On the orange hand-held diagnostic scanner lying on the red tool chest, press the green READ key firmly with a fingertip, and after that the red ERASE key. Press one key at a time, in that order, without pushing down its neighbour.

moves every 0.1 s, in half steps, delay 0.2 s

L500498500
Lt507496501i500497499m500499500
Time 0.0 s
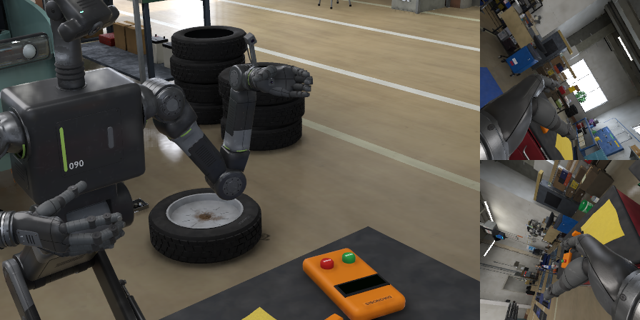C522 R436619506577484561563520425096t515488623i521606624m504606625r487607622l472604602e339677531 L520603631490483402401503510096t515512623i521394624m504394625r487393622l472396602e482689682

Lt537474501i501491496m500491499r500496499
Lt558443487i503475486m500478495r499487495l497496497
Lt551417467i505469479m500461482r497472485l494491493
Lt512411453i505470475m500464479r495469480l490484486
Lt487436463m500480487l491484485
Lt480467480i501496496m500493494r498491492l494492492
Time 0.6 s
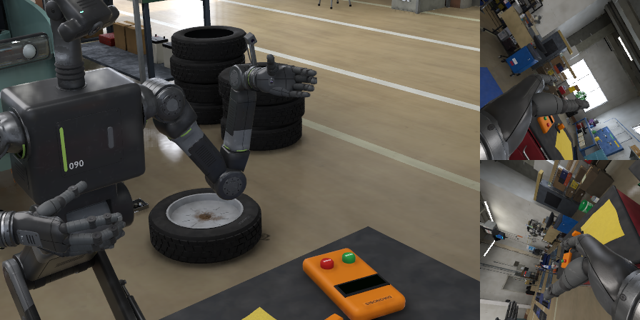C522 R436619506577484561563520425096t515488623i521606624m504606625r487607622l472604602e339677531 L520602631490483402401503510075t573462613i524373613m504371620r486379616l470394601e483689682

Lt489490495i499502502m500501500l497497497
Lt495506505i493525519m500526515r500510508l499501500
Lt492521511i490559528m500572516r503552520l502523512
Lt482535511i492580521m502598481r506591498l510563506
Lt470544501i497566507m502578455r507587459l515576477
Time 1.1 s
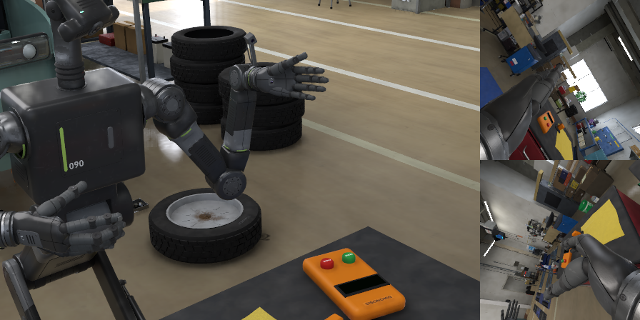C522 R436619506577484561563520425096t515488623i521606624m504606625r487607622l472604602e339677531 L520602631490483402401503510025t559400578i524365606m504356610r483360603l461382591e483689682

Lt471538494i500536498m503536454r504551450l512553456
Lt480524495r502513467
Lt491510497i501506498l503501484
Lt496502497i501503499m500500498r500500495l501500495
L501502487503500497500t498502497i501504499r500500496
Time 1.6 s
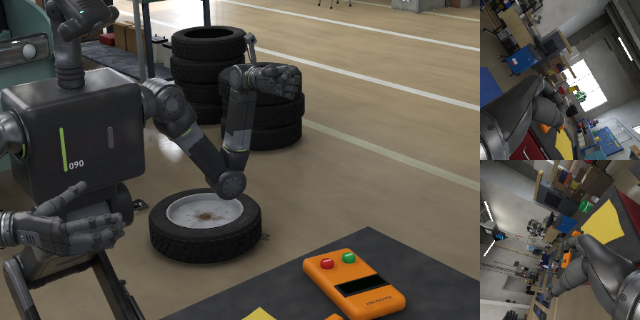C522 R436619506577484561563520425096t515488623i521606624m504606625r487607622l472604602e339677531 L520602631490483402401503510000t526453584i516447626m506456576r490460572l477462564e483689682

L506506472509500491500i500502500
L511512450516500483500
L516516435523500478500
L519520423527500475500
L520522417530500472500
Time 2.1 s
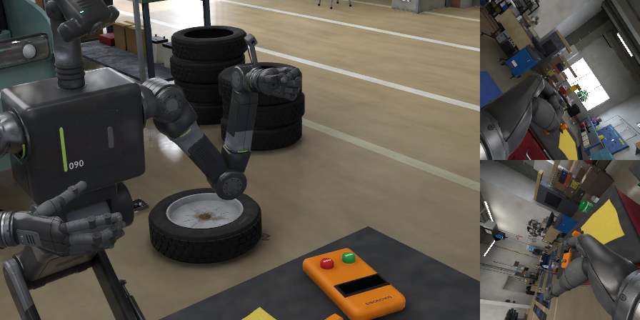C522 R436619506577484561563520425096t515488623i521606624m504606625r487607622l472604602e339677531 L521604627489489401401508510000t521456580i517452624m506456574r490460566l478462560e483689682

L521524415531500470500
L521526415531500470500
L519526414530500472500
L519526414530500472500
L519528414529500469500
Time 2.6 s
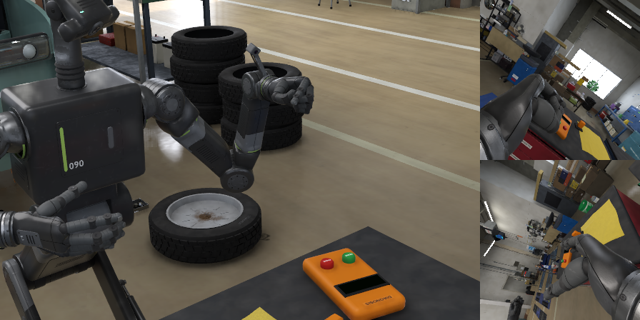C522 R436619506577484561563520425096t515488623i521606624m504606625r487607622l472604602e338677531 L526611606489516402405529516000t521456580i517453624m506456574r490460566l478462559e491683684

L519530414529500469500
L518530416529498469500
R498498499 L518530416531498470500
L518532416531500470500
L517534418530500472500
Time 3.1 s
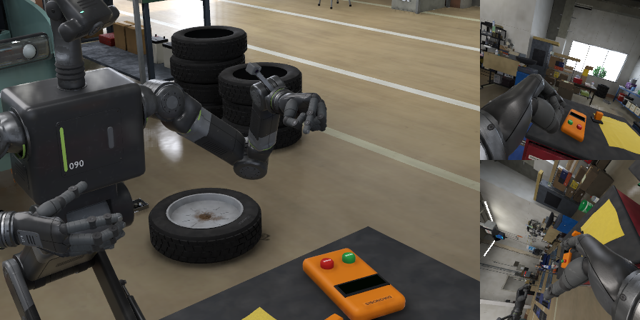C522 R436619506577484561563520425096t515488623i521606624m504606625r487607622l472604602e338677531 L531620585496543410415546526000t521456580i517453624m506456574r490460566l478462559e503673683

L517536418528500471500
L515536417529500469500
L515538419529500469500
L515542419531500470500
L514546421531500470500
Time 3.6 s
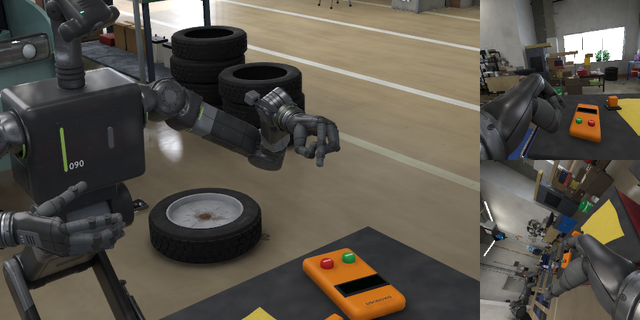C522 R436619506577484561563520425096t515488623i521606624m504606625r487607622l472604602e338677531 L536630565509564424429558540000t521456580i517453624m506456574r490460566l478462559e513664672

L513550422529500469500
L511550431528500473500
L510548439525500474500
L506540452521500479500
L503532464516500483500
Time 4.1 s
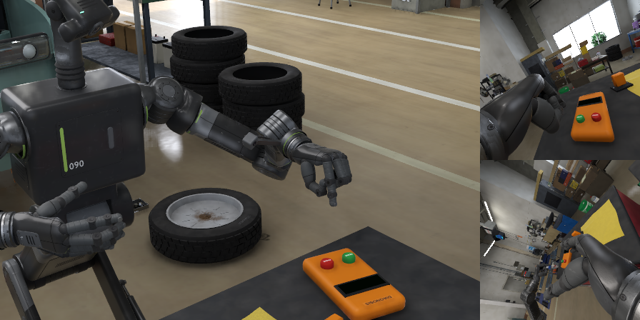C522 R436619506577484561563520425096t515488623i521606624m504606625r487607622l472604602e338677531 L541643546527577442444561556000t521456580i517453624m506456574r490460566l478462559e516663655

L503520479509500489500
hold
hold
hold
hold
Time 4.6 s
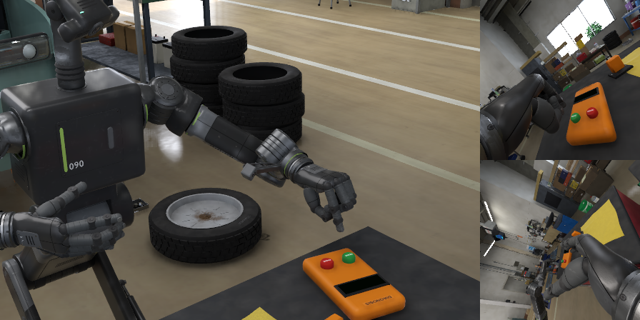C522 R436619506577484561563520425096t515488623i521606624m504606625r487607622l472604602e338677531 L543650538537579452452561563000t521456580i517453624m506456574r490460566l478462559e515664647

hold
L498496504
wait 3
L508516497
L518534490
L520552489
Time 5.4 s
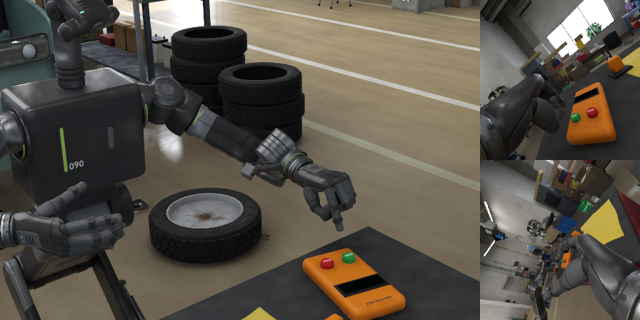C522 R436619506577484561563520425096t515488623i521606624m504606625r487607622l472604602e338677531 L542650538537579452452561563000t521456580i517453624m506456574r490460566l478462559e515664647

L518554490
L509550495
L503538499
L499526502
R499498502 L499520502i500502500
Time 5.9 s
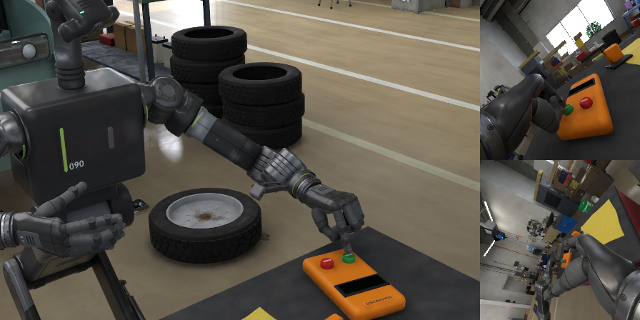C522 R436619506577484561563520425096t515488623i521606624m504606625r487607622l472604602e338677531 L546661536537580452452561563000t521456580i517453624m506456574r490460566l478462559e513668648

L502520501i500502499
Li500502499
L503518499
hold
hold
